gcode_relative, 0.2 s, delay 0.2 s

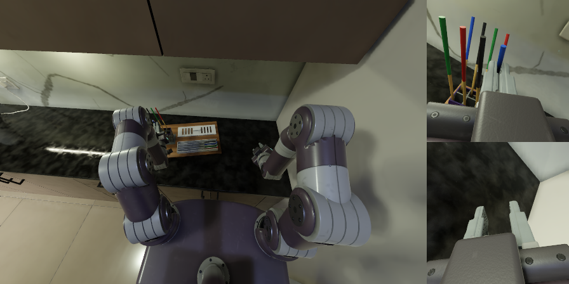R 440 -192 324, 82 -1 -58, 47 -58 67, 34. L 512 358 369, 93 35 7, 33 -92 23, 5. Base. Head 5 54. Camera 15 6 944, 58 5 -81, 9 -100 0

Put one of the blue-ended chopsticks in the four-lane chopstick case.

T2 G91 G1 X-3.8 Y2.4 Z33.4 A-0.2 B0.0 C0.5 S0.0
